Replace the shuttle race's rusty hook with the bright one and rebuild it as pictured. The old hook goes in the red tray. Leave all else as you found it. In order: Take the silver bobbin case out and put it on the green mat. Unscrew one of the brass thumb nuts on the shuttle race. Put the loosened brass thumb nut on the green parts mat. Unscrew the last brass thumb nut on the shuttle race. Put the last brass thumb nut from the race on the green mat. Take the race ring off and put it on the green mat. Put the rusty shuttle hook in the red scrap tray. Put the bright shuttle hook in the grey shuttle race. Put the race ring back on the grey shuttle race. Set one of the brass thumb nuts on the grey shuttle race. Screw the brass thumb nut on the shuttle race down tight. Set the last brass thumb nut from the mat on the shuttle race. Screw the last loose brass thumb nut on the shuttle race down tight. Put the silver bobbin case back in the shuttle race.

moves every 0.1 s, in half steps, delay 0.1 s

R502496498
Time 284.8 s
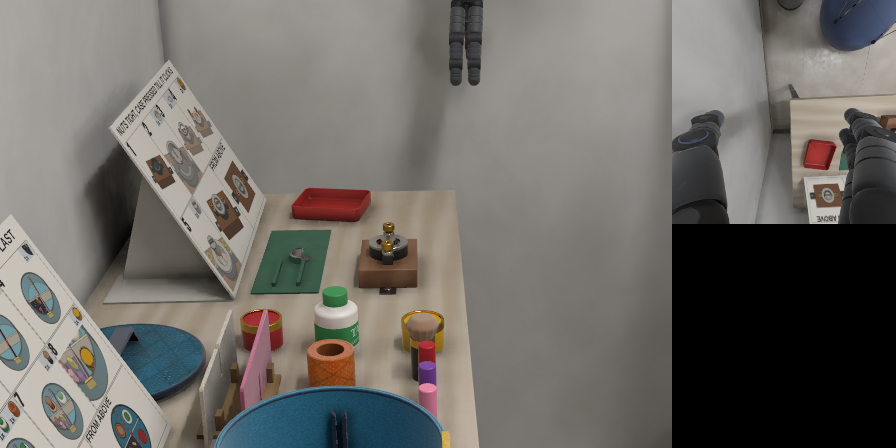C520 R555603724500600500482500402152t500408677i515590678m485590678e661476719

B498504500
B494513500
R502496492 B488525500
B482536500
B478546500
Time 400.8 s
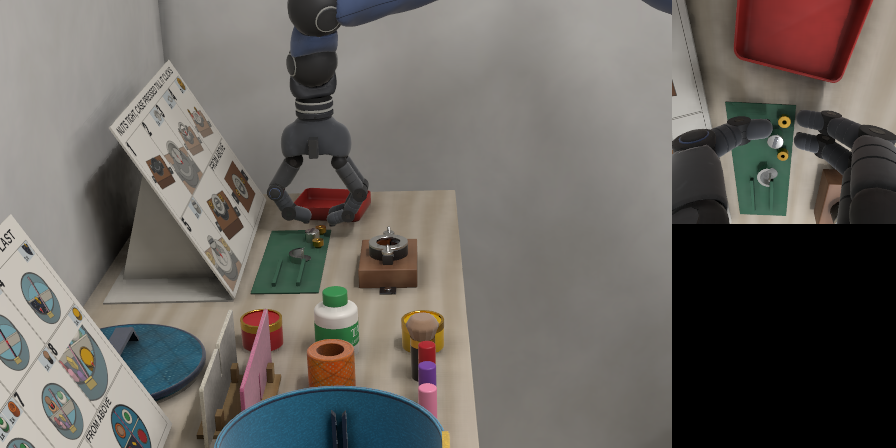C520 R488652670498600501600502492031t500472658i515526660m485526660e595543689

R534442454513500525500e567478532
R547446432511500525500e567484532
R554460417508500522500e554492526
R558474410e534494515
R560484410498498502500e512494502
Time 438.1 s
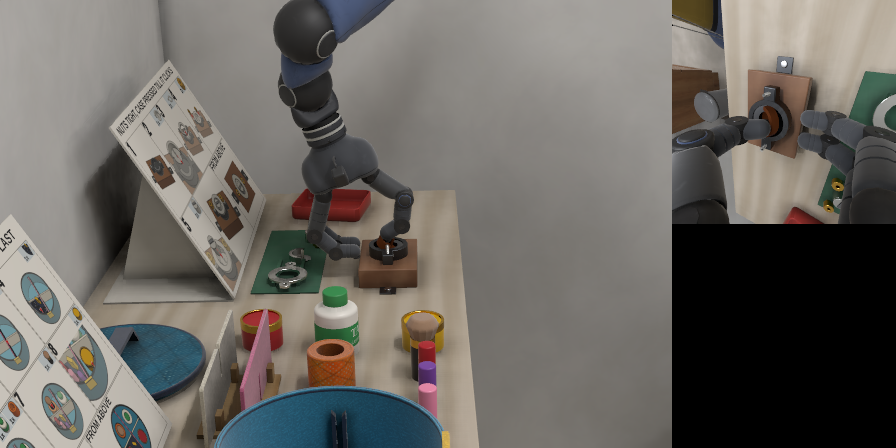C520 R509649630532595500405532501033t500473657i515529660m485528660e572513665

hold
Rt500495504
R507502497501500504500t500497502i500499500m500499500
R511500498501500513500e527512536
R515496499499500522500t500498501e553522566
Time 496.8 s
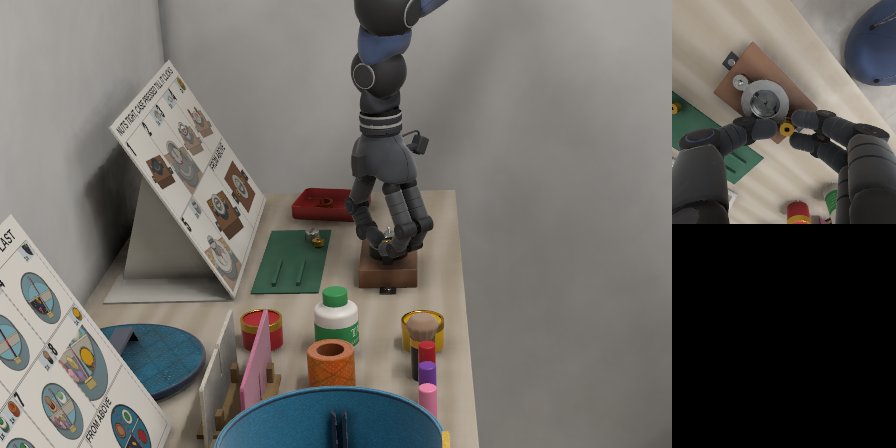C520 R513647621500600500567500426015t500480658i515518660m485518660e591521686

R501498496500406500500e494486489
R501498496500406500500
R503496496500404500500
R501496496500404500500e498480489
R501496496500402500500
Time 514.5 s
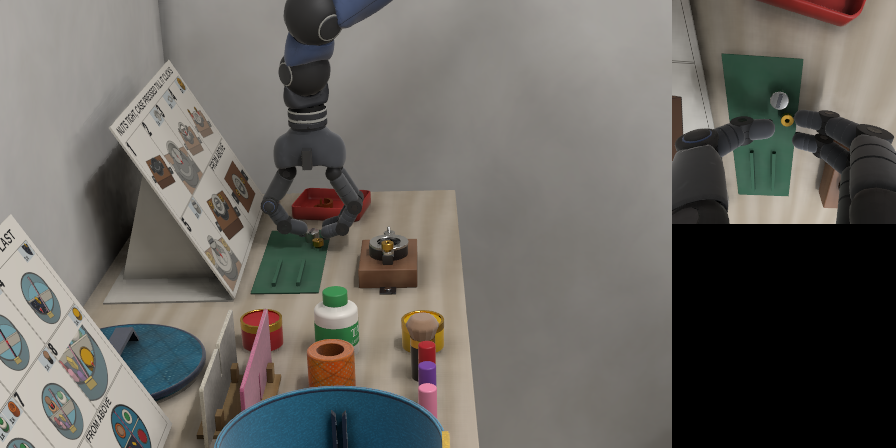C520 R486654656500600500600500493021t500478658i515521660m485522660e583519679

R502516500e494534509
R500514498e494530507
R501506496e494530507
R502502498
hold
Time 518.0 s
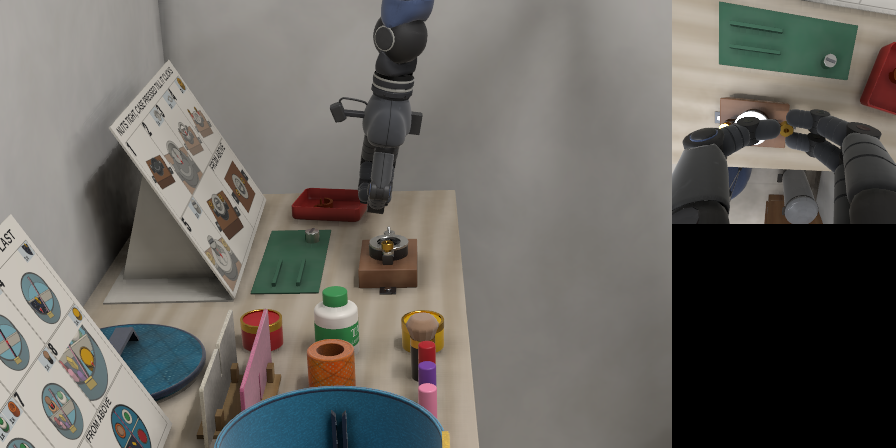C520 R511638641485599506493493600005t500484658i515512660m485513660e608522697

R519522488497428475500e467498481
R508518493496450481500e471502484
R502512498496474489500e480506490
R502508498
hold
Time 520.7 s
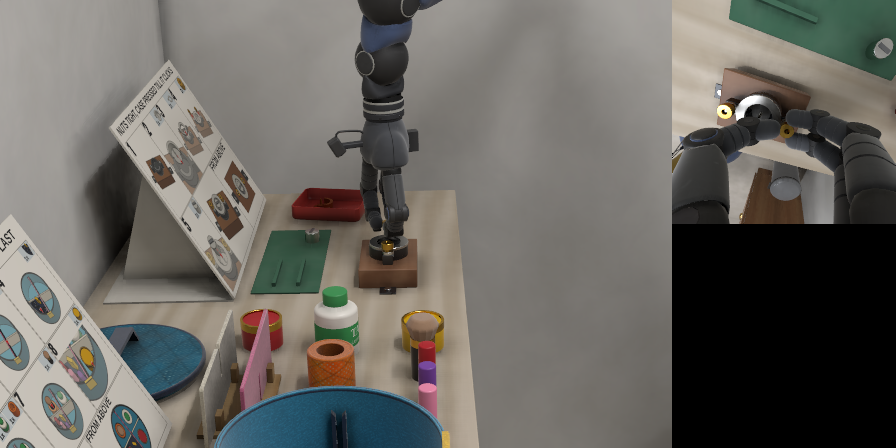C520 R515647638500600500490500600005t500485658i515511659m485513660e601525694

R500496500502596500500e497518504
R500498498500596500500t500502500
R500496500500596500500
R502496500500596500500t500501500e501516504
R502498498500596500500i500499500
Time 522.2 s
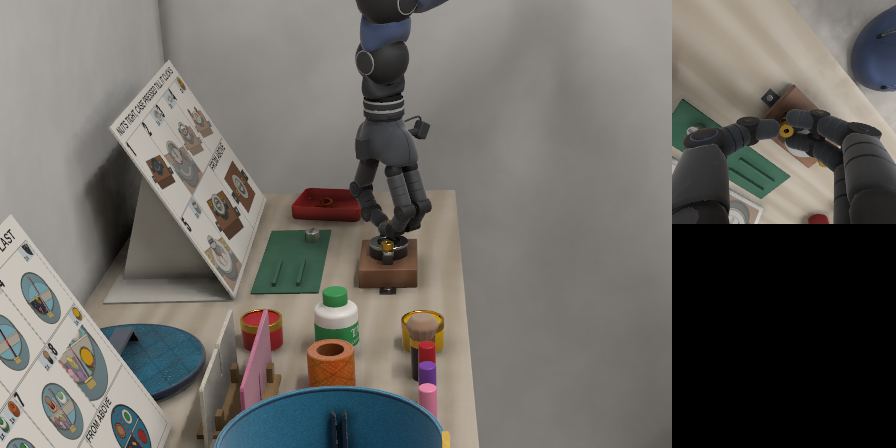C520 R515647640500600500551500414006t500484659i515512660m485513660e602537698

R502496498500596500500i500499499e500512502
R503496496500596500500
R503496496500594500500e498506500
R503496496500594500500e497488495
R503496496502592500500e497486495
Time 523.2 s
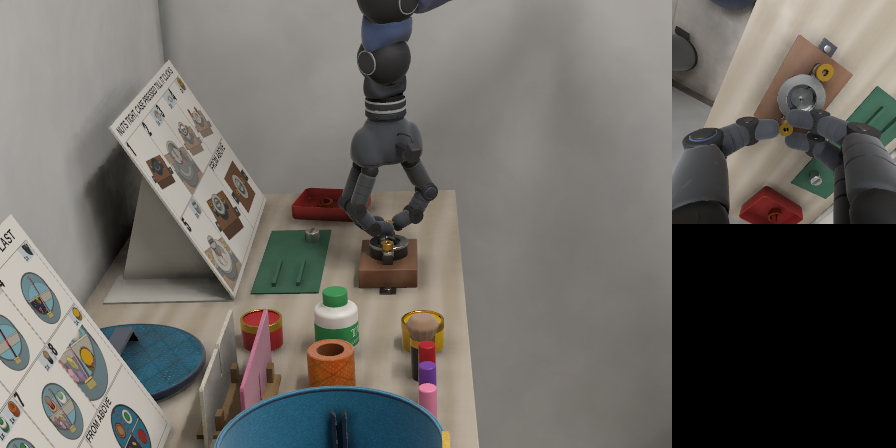C520 R515646640500600500405500467006t500483659i515512660m485512660e603539699

R501496496500592500500e497478493
R501496496502592500500
R501496496500570500500t500501499e500500500
R500496498500532500500t500500499
Rt500498500i500502500m500502500e497486495
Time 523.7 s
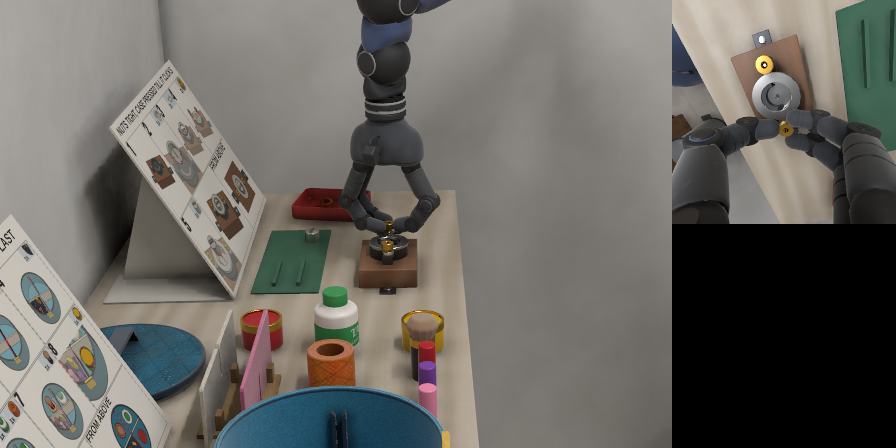C520 R515647639500600500411500545006t500483659i515512660m485512660e602537698

R501496496500496500500t500497500i500503500m500503500e499482496
R503496496500474500500t500496500i500505500m500505500e501482496
R502498498500438500500
R502498500500412500500t500499500i500503500m500503500e500492498
R502496500500404500500t500501500i500502500
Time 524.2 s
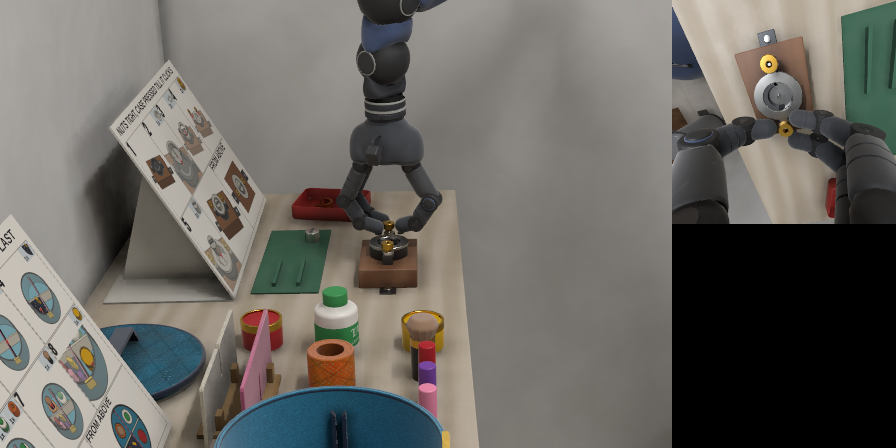C520 R515646639500600500404500528015t500479659i515516660m485516660e602532697

R502496500500404500500e502488498
R502496500500406500500
R500496500500406500500e499488496
R500498498500404500500
R500496498500404500500e499488496
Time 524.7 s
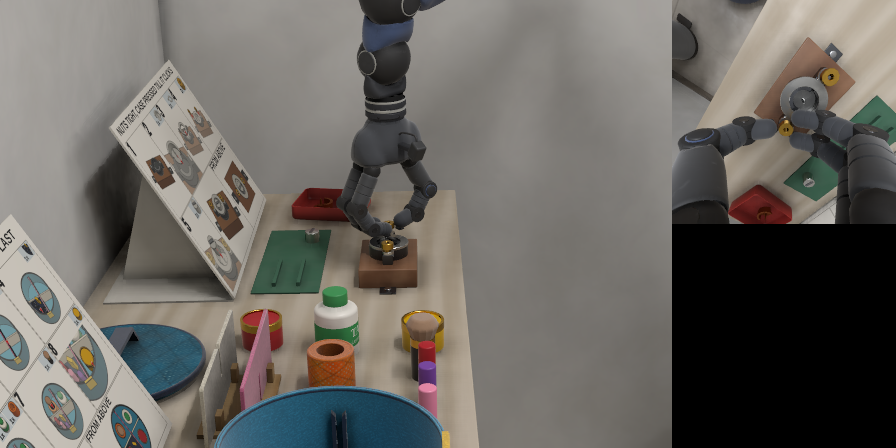C520 R515646640500600500418500443015t500480659i515518660m485518660e602529696

R502498500500406500500
R500496498500408500500
R500496498500410500500
R498496498500410500500
R498496498500408500500
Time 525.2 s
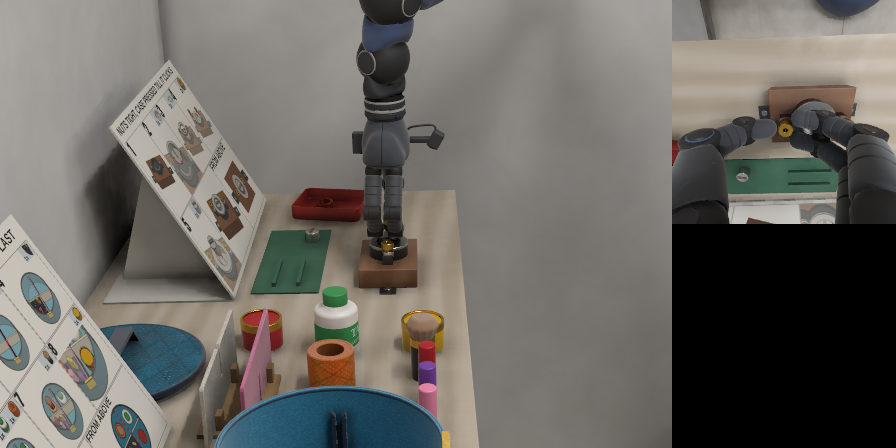C520 R515646640500600500492500400015t500480659i515518660m485518660e602526695

R498496498500406500500
R500496498500404500500e495486493
R500498498500404500500
R501496496500404500500e497484493
R501498496500406500500
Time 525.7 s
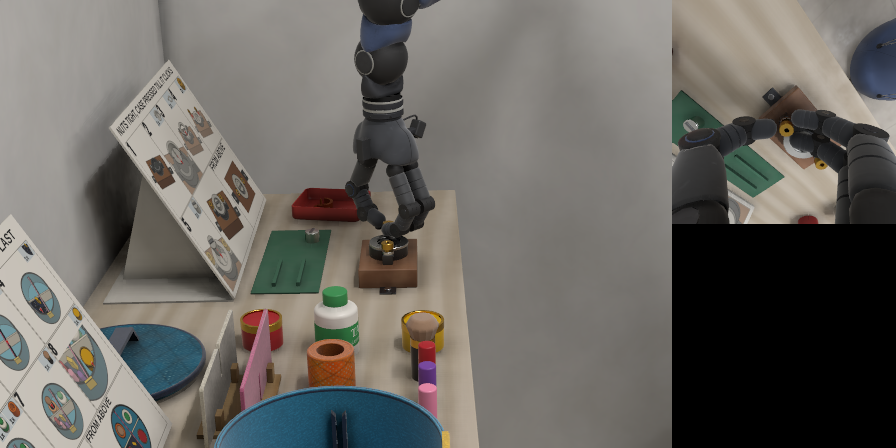C520 R514646640500600500572500431015t500480659i515518660m485518660e601522693

R501496496500406500500e496484491
R501498496500404500500
R501496496500402500500e496482491
R503496496500402500500
R503496495500402500500e498482491
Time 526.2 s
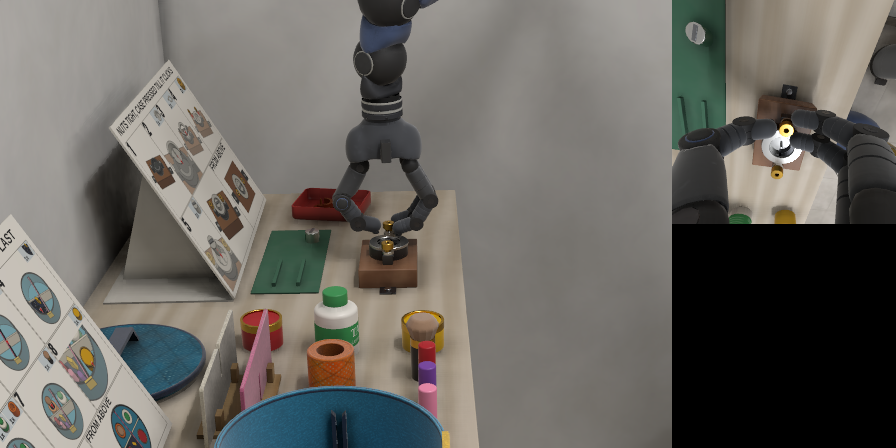C520 R514647639500600500599500514015t500480659i515518660m485518660e600517690

R503496496498400500500
R501494496498400500500e496482489
R503498496500400500500
R503496496500400502500e496482489
R504496499500400502500
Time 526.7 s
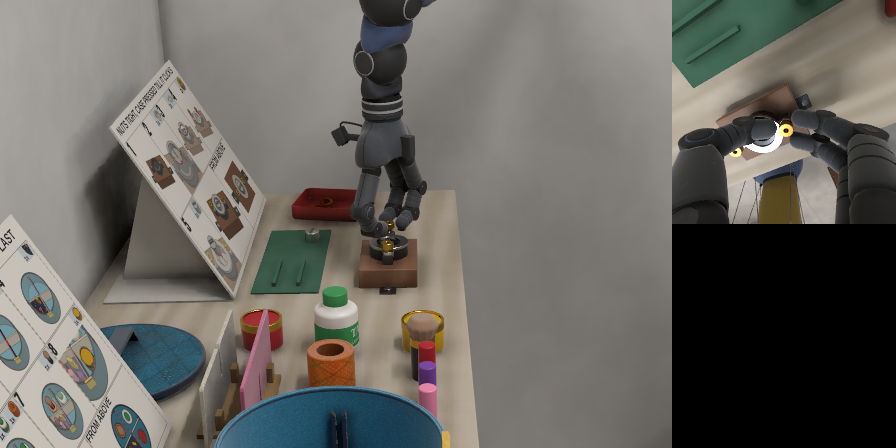C520 R514646639501600500548500588015t500480659i515518660m485518660e599511687

R504496499500400500500t500504500i500498501m500497500e497480487
R504496499500402500500t500506500i500496501m500495500
R503496496500402500500i500495500m500495499e493478484
R502498498500426500500t500499499i500494499m500495499
R502496500500466500500t500498499i500494500m500495500
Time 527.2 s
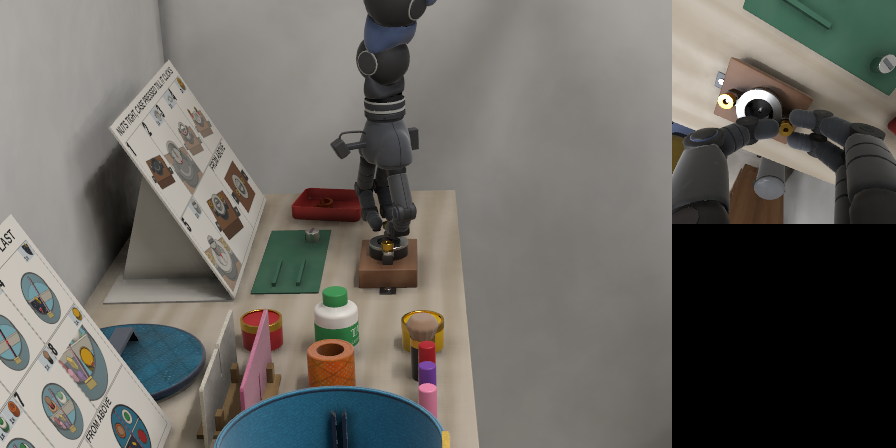C520 R515646639500600500458500591008t500484660i515515660m485514660e598505683

Ri500495500m500501500
Rt500503499i500500499m500501500
R503498496t500505498i500500498m500499499
R501498494500526500500t500507497i500498498m500496498e502538521
R501498496500564500500t500506497i500496498e508568540
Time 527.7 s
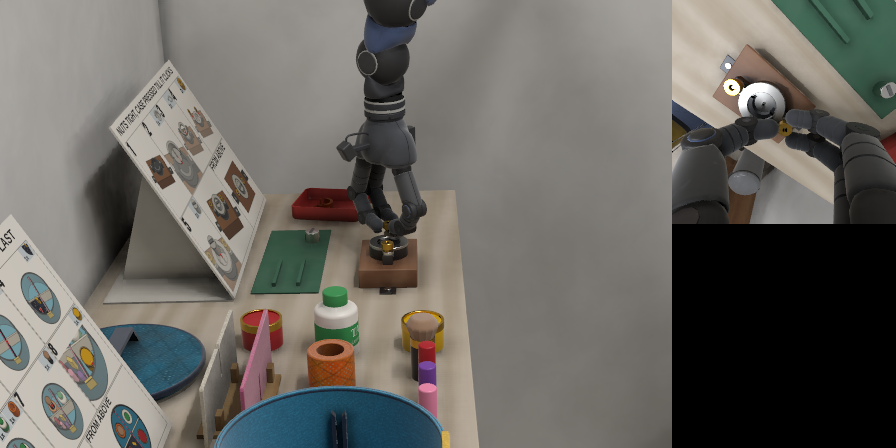C520 R515646639500600500445500583006t500483659i515512660m485512660e598504683

R500498500500588500500t500504498
R500496500500596500500m500496498
R498496498502598500500t500505498m500496498
R500496498502596500500i500496498e500524510
R500496498500596500500
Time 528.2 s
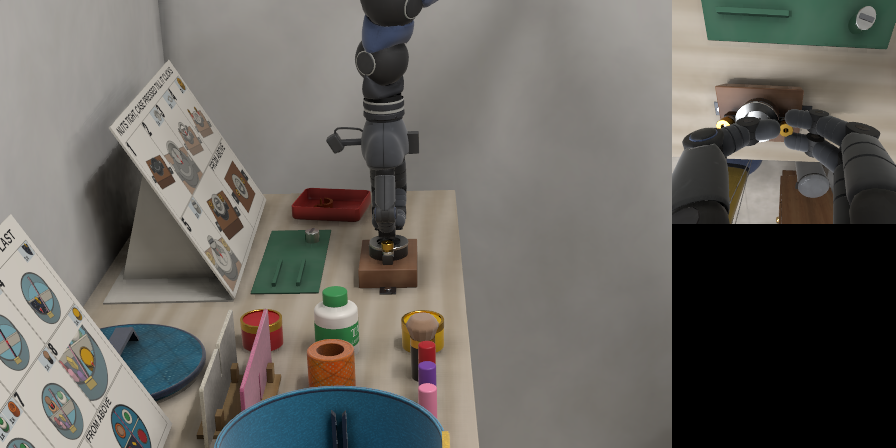C520 R515646639500600500518500598004t500484658i515511659m485511659e600515690

R500496500500596500500t500506497m500495498e500522508
R500496500500596500500
R500496498502596500500
R500496500502596500500e500520508
R500498500500596500500
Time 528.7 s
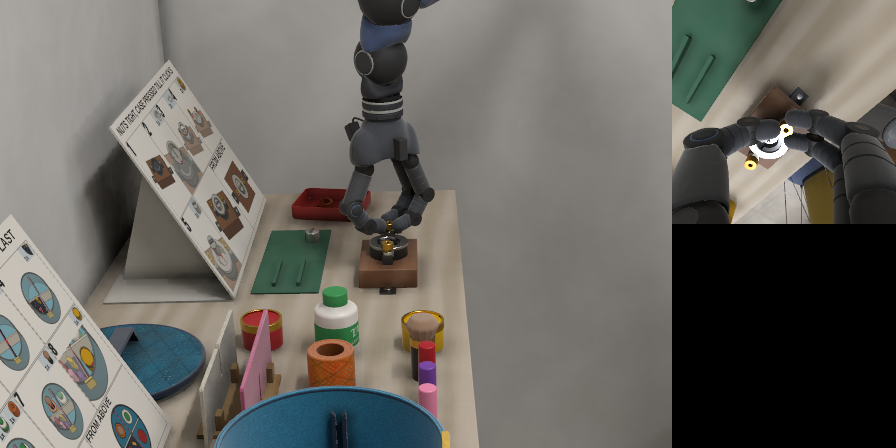C520 R514646639500600500588500547003t500485658i515510659m485511660e601521692

R502496498500596500500e502520509
R502496500500596500500
R502498498502596500500e500520508
R502498498502596500500
R502496498500596500500e501518506
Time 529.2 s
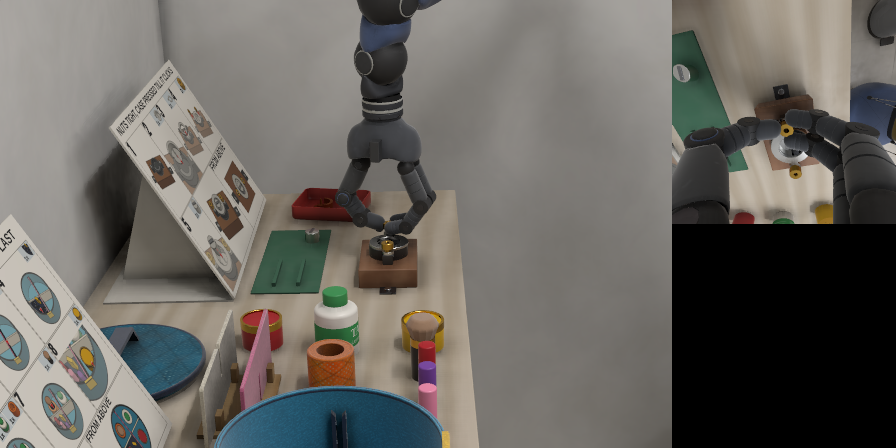C520 R514647640500600500592500460003t500485658i515510659m485511660e601525694

R502498498500596500500
R502496498500596500500
R502496498500596500500e499518504
R503498496502596500500
R503496496502596500500e501512504
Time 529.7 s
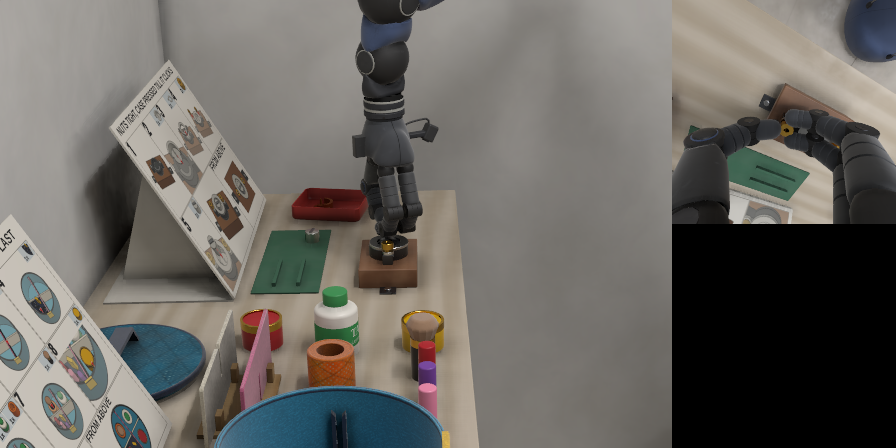C520 R515646640500600499525500403003t500485658i515510659m485511660e602530696

R503496496500596500500
R503496496500596500500
R503496496500596500500e499518504
R501496496500596500500
R501496496500596500500e498514502
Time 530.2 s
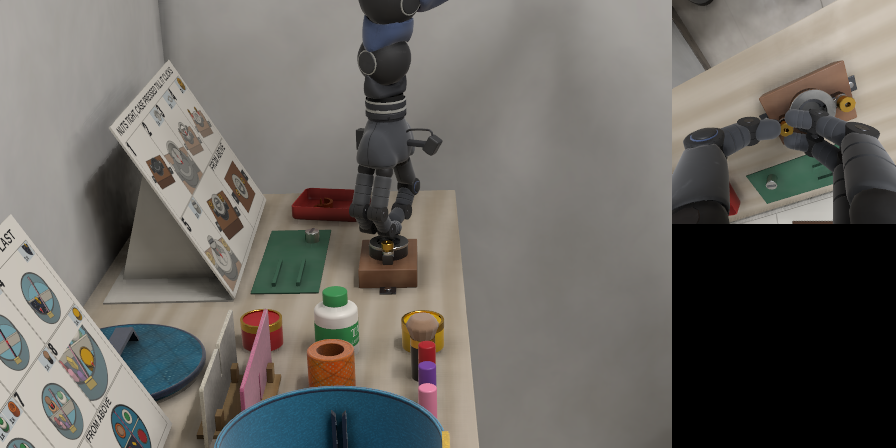C520 R515646640500600500440500420003t500485658i515510659m485511660e603533698

R501496496500596500500
R501496496500596500500e498514502
R501498496500596500500
R501496496500596500500
R499496496500596500500t500505498m500495497e496510499
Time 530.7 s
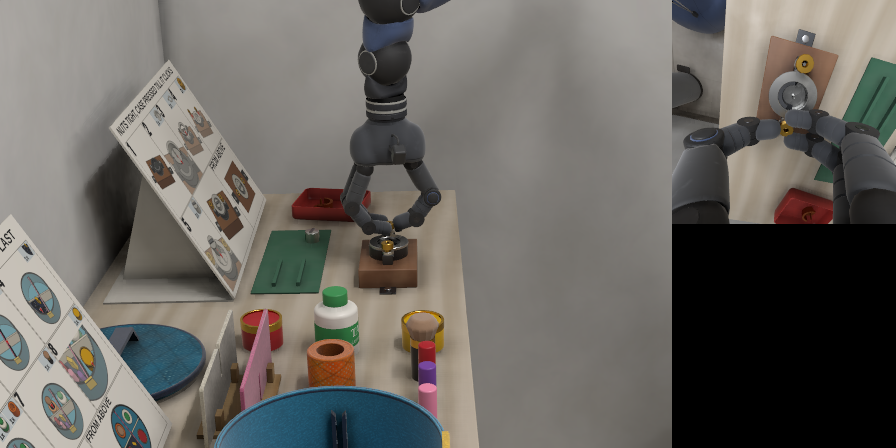C520 R515647639500600500400500497003t500485658i515510659m485511660e603537698

R501498496502578498500t500503499i500498499m500497499
R500496498502538500500t500501500i500499500m500499500e496496497
R500496498500508500500t500499500i500501500m500501500e500488498
R500496498500496500500t500497500i500503500m500503500e499484496
R502498498500476500500t500496499i500504499m500504499e499486496
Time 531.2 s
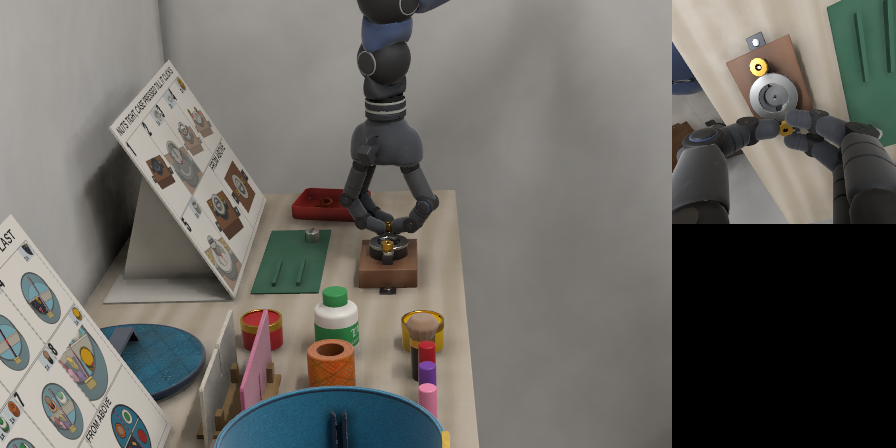C520 R515646639500600500413500548005t500484659i515511660m485511660e602536698

R502498498500442500500i500504500m500504500
R502496500500416500500i500503500m500503500e500492498
R502496500500406500500i500503500m500503500
R502496500498404500500t500501500i500503500e502490498
R502498498500404500500m500502500
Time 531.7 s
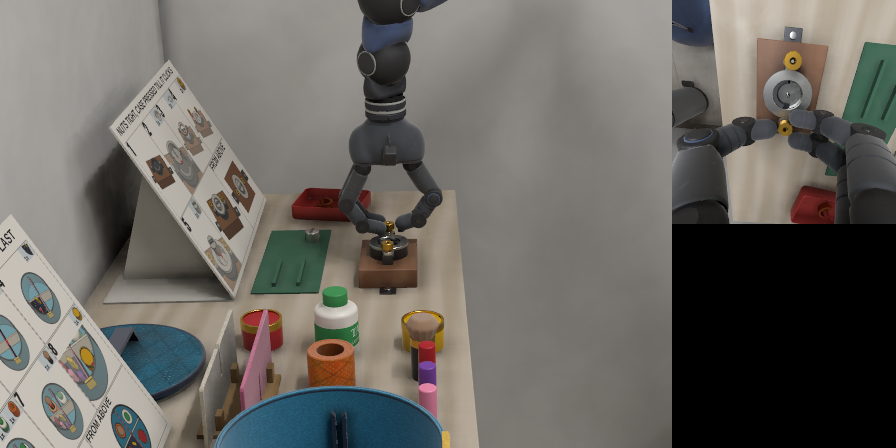C520 R515646639500600500400500495014t500480658i515516659m485516660e602532697

R500496500500404500500i500501501e499486496
R500496500500404500500i500501501
R500496500500404500500e499488496
R500498498500404500500
R500496498500406500500e497488495
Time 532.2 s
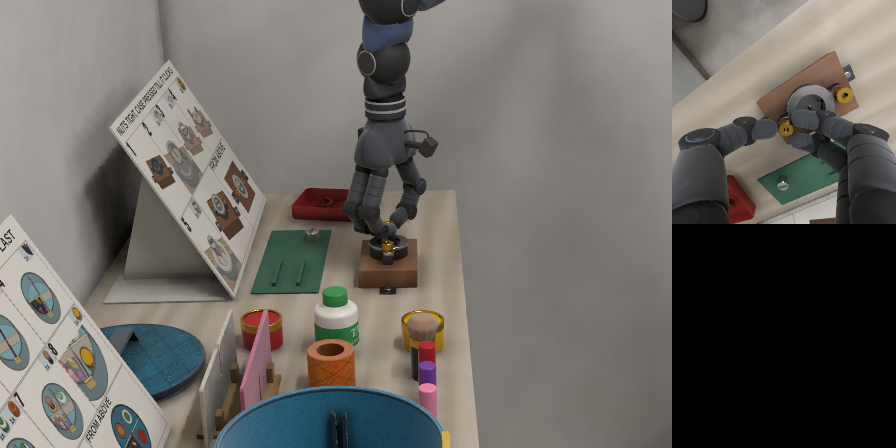C520 R515647640500600500442500418015t500481658i515518660m485518660e602528696

R500496498500406500500
R498496498500408500500
R500498498500410500500
R500496498500410500500
R500496498500408500500
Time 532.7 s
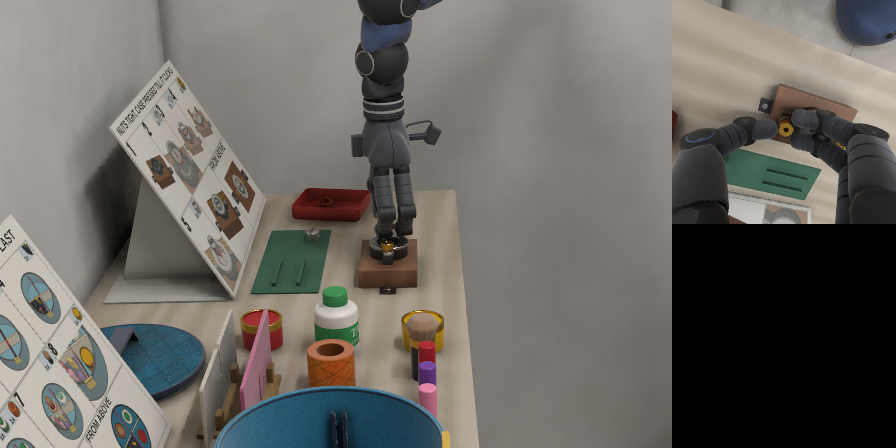C520 R515647640500600500526500403015t500481658i515518660m485518660e601525695

R499496496500406500500
R499496496500404500500e497486493
R501498496500404500500
R501496496500404500500e497484493
R501496496500406500500
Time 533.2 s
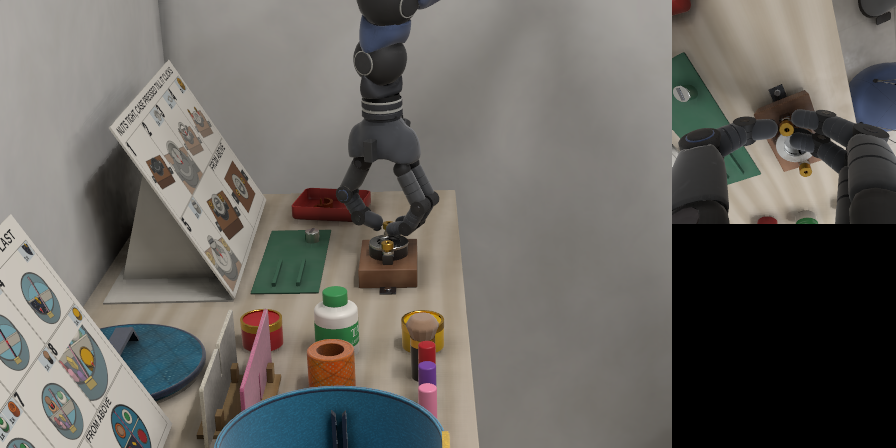C520 R514647639500600500591500459015t500481658i515518660m485518660e601522693

R501496496500406502500e498482491
R503498496500404500500
R503496496500404500500
R503496496498402500500e496486491
R503496496498402500500
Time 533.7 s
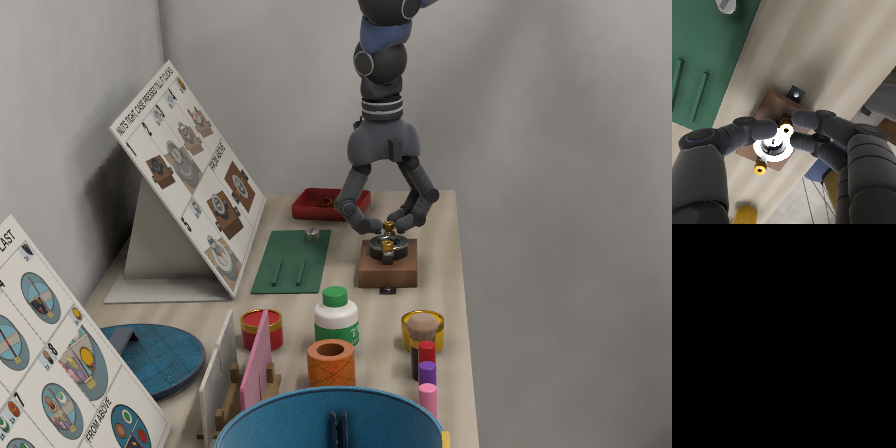C520 R514647639500600500589500545015t500481658i515518660m485518660e600517690

R503496496500400500500
R505498497500400500500e496482489
R503498496500400500500
R502494498500400502500i500499500e497478487
R502496498500400502500t500505501i500495500m500495501
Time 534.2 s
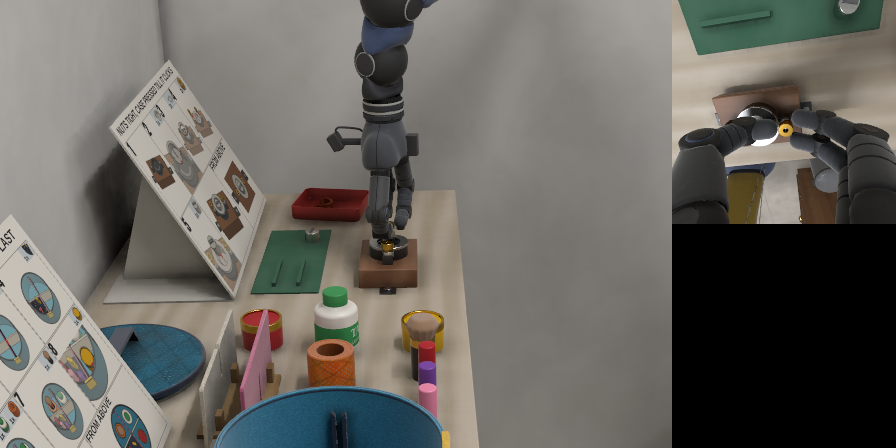C520 R515647639501600500516500599015t500481658i515518660m485518660e599511687

R504496499500402500500
R504496499500420500500i500495500m500495500
R502496498500458500500t500498500i500495500m500494500
Rt500498499i500495500m500494500
Rt500501498i500499499m500499499
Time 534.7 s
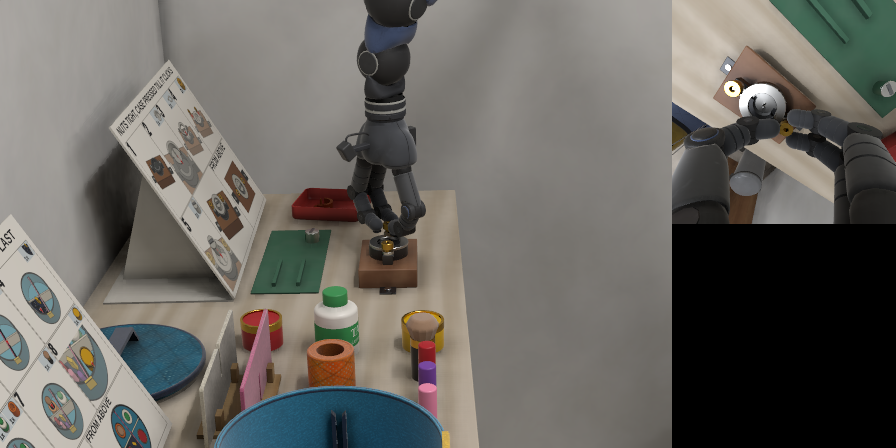C520 R515646639500600500445500584007t500483660i515512660m485513661e599506684

Rt500505497i500499498m500500498
R503498496500518500500t500507497i500498498m500499498
R500498498500556500500t500507497i500497498m500497498
R500496498500586500500t500505498
R500496498500596500500m500496498
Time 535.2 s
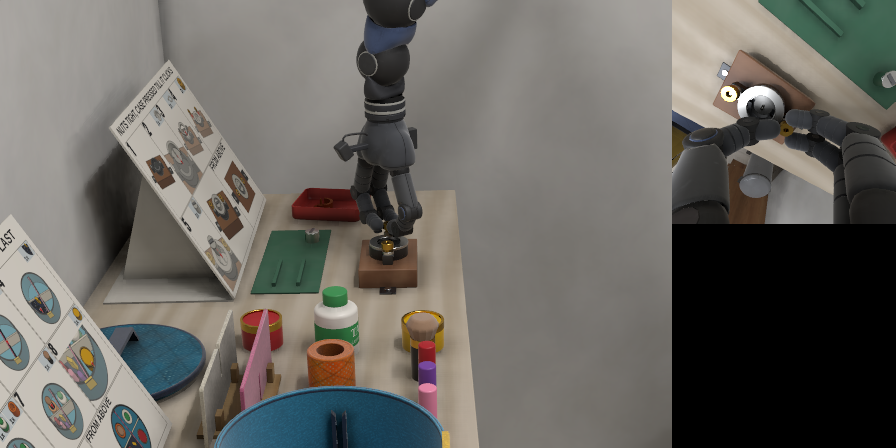C520 R515647639500600500461500592004t500484658i515511659m485512660e599508685

R500496500500596500500t500505498
R500496500500596500500i500496499m500495498
R500496500502596500500t500506497e500524510
R500498500502596500500
R500496498500596500500
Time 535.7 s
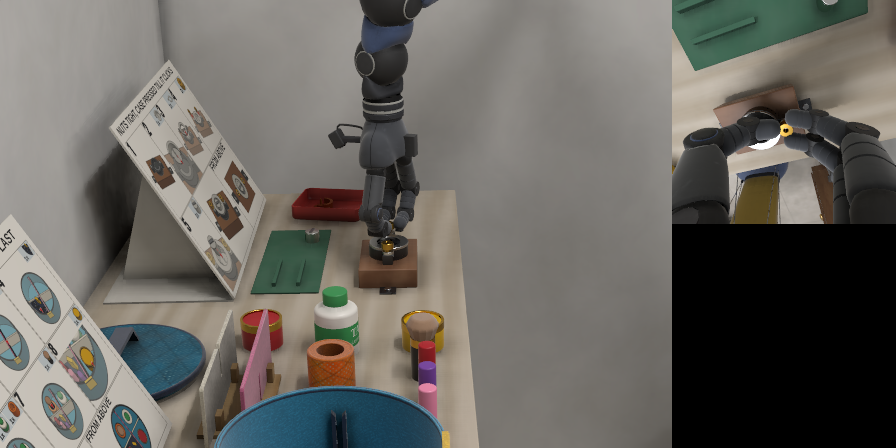C520 R514647639500600500548500588003t500484659i515510660m485511660e600515689

R500496500500596500500e503524513
R500498500500596500500
R500498498502596500500e500520508
R502496500502596500500
R502496498500596500500e502520509
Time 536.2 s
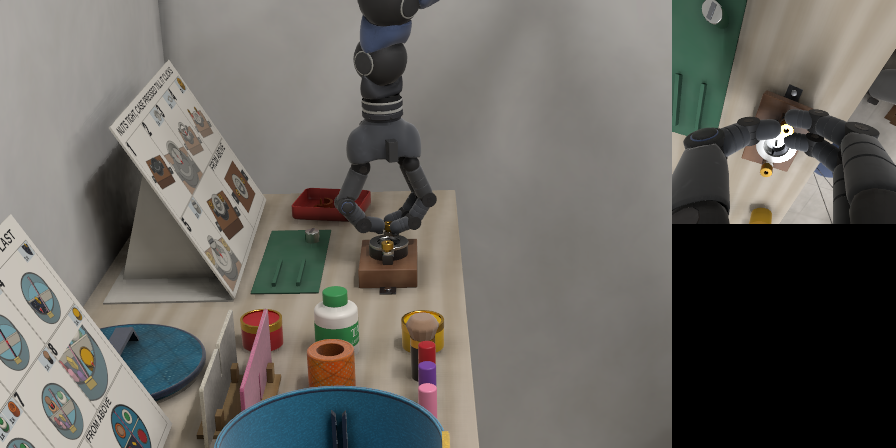C520 R514647639500600500599500516003t500485658i515510660m485511660e601521692

R502498498500596500500
R502496498500596500500
R502496498500596500500e501518506
R502498498502596500500
R502496498502596500500
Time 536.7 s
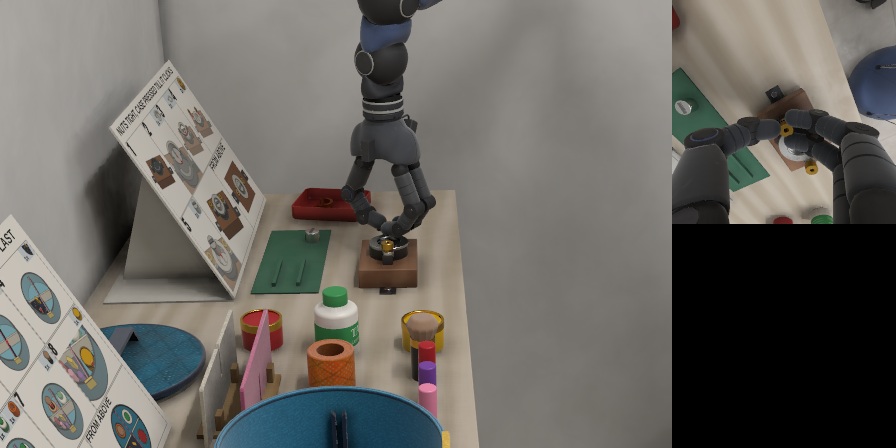C520 R514647640500600499574500433003t500485658i515510660m485511660e602525694

R502496498500596500500e504520509
R502498498500596500500
R503496496500596500500
R503496496500596500500e499516504
R503498496502596500500i500496497
